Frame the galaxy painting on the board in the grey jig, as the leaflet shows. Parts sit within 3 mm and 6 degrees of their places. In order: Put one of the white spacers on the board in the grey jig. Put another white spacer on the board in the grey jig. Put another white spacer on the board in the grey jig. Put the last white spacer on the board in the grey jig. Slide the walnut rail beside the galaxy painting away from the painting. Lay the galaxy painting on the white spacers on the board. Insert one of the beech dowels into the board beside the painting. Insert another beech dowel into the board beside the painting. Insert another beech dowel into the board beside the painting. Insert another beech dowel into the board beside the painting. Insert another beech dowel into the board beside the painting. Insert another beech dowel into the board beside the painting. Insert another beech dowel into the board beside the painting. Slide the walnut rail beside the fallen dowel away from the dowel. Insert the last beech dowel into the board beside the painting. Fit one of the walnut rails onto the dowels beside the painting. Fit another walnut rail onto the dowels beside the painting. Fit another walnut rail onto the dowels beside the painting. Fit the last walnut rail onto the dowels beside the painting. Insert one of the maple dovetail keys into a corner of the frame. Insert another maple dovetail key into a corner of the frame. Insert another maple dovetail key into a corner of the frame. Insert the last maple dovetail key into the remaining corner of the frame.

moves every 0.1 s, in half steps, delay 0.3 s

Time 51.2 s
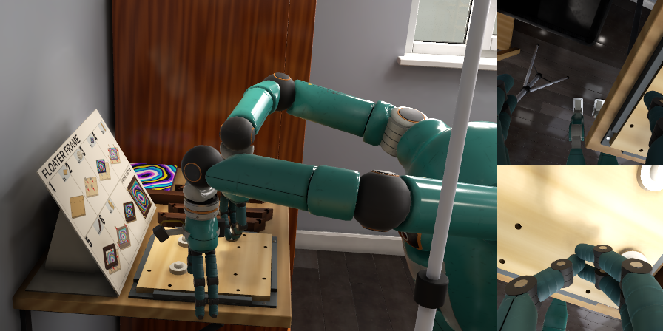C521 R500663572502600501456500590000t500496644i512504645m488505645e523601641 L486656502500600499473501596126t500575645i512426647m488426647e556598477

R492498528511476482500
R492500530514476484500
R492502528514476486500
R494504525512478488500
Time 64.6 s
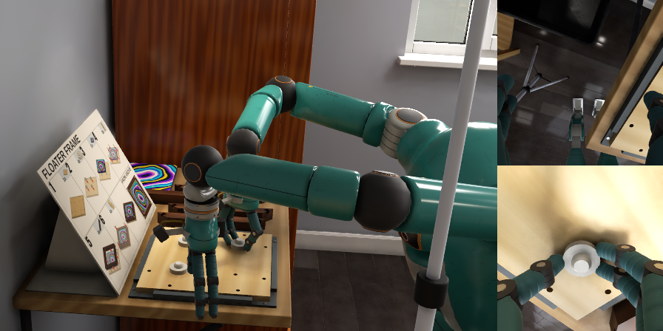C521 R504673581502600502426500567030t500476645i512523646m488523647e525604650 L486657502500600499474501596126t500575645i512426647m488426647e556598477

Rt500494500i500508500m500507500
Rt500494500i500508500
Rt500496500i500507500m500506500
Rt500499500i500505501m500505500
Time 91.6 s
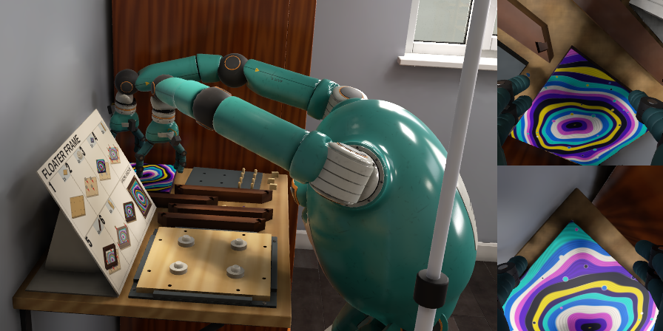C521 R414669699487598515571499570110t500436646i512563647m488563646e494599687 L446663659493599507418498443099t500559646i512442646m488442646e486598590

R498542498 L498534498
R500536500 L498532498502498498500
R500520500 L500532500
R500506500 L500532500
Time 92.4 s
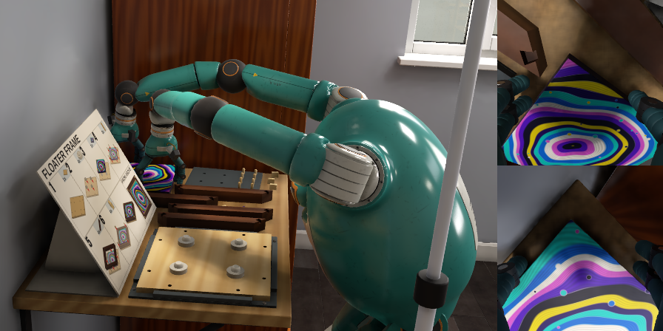C521 R414677699487598515571499570110t500436646i512563647m488563646e494603687 L446674659494599508418499443099t500559646i512442646m488442646e485603590

hold
R504500497 L498500502
R505500495 L495500507
R507500493e506494511 L493500509
R509500491e506494513 L493500509
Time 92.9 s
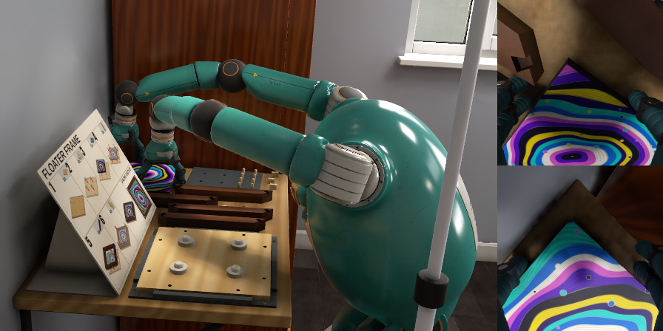C521 R414677699487598515571499570110t500436646i512563647m488563646e494603687 L446677659494599508418499443099t500559646i512442646m488442646e485606590

R509502491e506494511 L493500509
R508498489 L491496509
R506480487 L491478507m500502501
R506456487m500498501 L491452507m500503501
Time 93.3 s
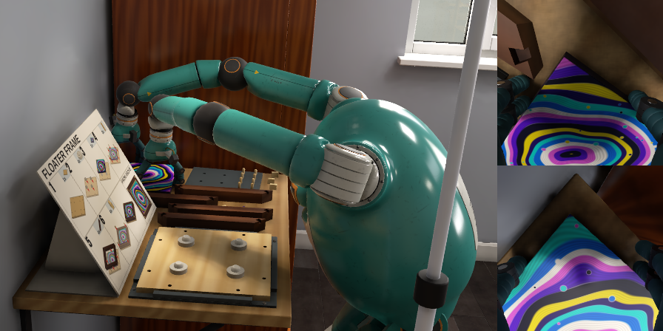C521 R415677698487598515572499570110t500436646i512563647m488563646e495602689 L445677660494600508418499443100t500559646i512442646m488441646e487608593

R510428484 L493422507m500504501
R518412483m500497501 L499404508t500501499m500505501
R536418482m500496501 L517410507m500506501
R553440480t500502500m500495501 L535432507
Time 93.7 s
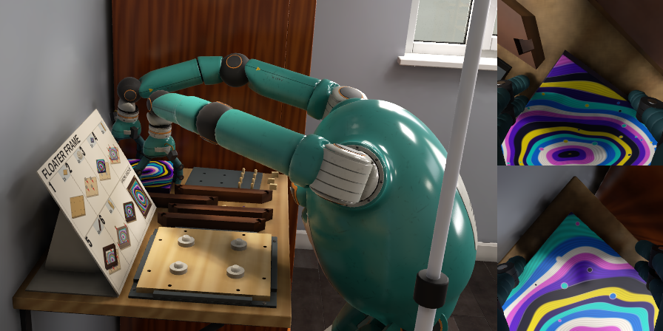C521 R416672698487598516572499569111t500435646i512563647m488565646e496599691 L444673661494600507418499443101t500558646i512442646m488439646e488607595

R564466480m500494501 L544460507m500507502
R562488480t500505501i500497501m500495501 L542482508
R542500481t500510502i500493501m500492502 L523492506t500502500m500507501
R520502483t500514502i500490501m500489502
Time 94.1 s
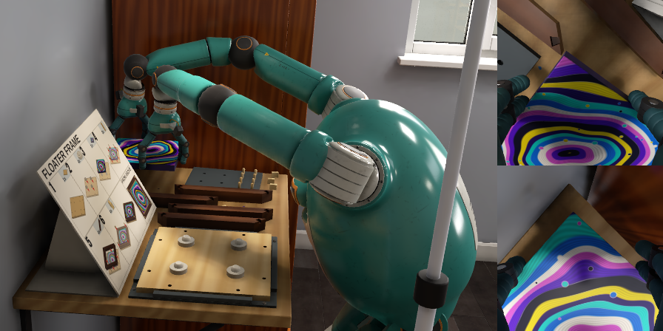C521 R421656697486598516572499570112t500435645i512563647m488566646e502586695 L449657661495600507418499443100t500559645i512442646m488440646e489596592

Ri500492501 L491494507
Rt500509501i500497501m500490502
Rt500503501i500503500m500493502 B499501500
Rt500501500i500505499m500494501 B493504498
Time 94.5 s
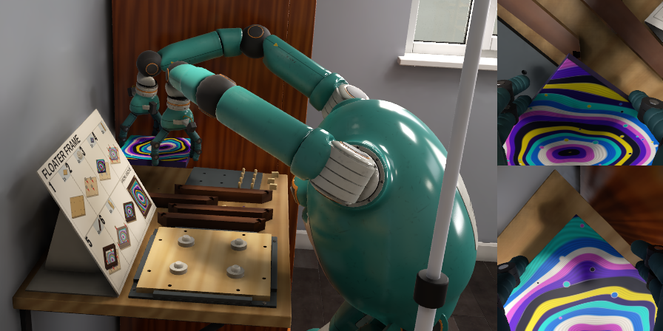C521 R429655696486598515572499570106t500438646i512557648m488566646e508581701 L456655661495600507418499443100t500559645i512442646m488442647e488591589

Rt500499500i500505499m500495501 B481511494
Ri500504499m500497501 Lt500500501m500503501 B468518490
Rt500499500i500503500 B458525487
Ri500503500m500499501 B451529485
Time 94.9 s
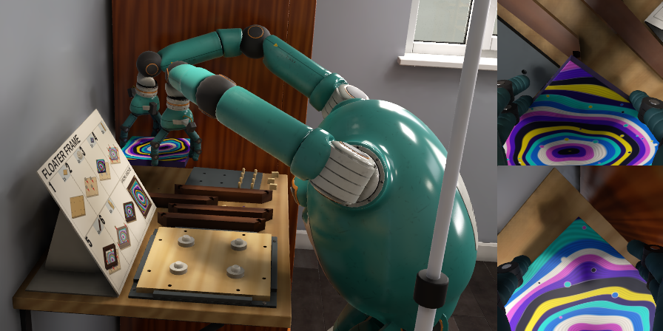C521 R430655696487598515572499570104t500439647i512556648m488566646e509581700 L457655661495600507418500443100t500560645i512442646m488443647e489591588

Rt500499500m500499500 Lm500502500 B449530484
B451528485
Rt500502500i500499500m500498500 Lt500501499m500501500 B458525487
R502502490t500507501i500496501m500496501 B467520490
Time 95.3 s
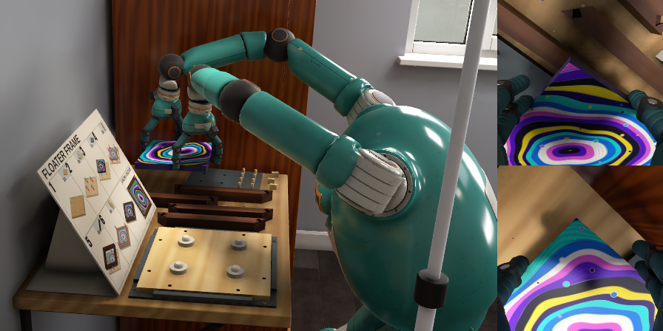C521 R449655688487598515574499567108t500438646i512561647m488565647e527581690 L474655653495600507416500446099t500559646i512442646m488444647e503591579

Rt500507501i500495501 B478513493
Rt500505501m500495501 Lm500501500
Rt500503500i500498500
Lm500500499
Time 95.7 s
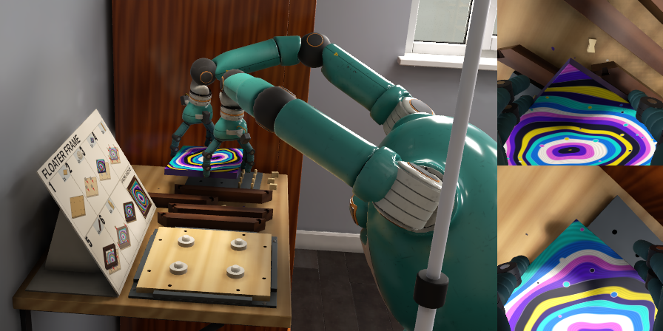C521 R470654679488598516577499564106t500439646i512561647m488565647e548581678 L494654643495600508414499450098t500558646i512442646m488443647e519591569

Rt500501500i500501500m500495501 Lt500502500m500499500
Rt500499500i500503499m500497500
Rt500498500m500498500
Ri500503499m500499500
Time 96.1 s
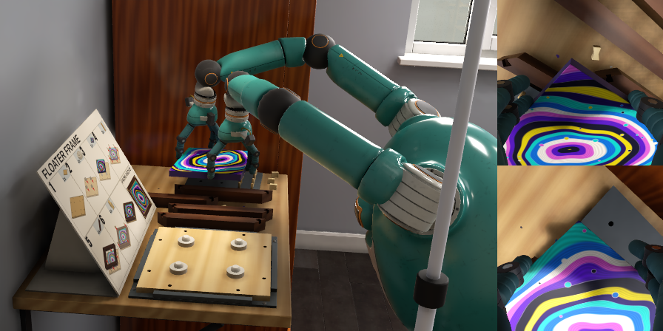C521 R472655679488598516577499564103t500441647i512557648m488565647e550581677 L495655643495600507413499450098t500558646i512442646m488443647e521591568

Rt500498499i500503499 Lt500502499
R503500491 Lm500501500
Rm500501500
R504500489t500498500 L498498500
